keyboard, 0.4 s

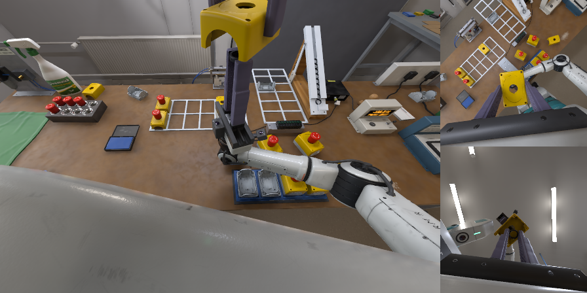R 28 118 227, -1 -100 1, -29 1 96, 25. L 28 58 219, 12 98 15, 81 -1 -59, 62. Base. Head 13 57. Camera 545, 0 84 54, 100 0 0

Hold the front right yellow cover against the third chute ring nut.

R> x10 L> a1 f30 w5 x10
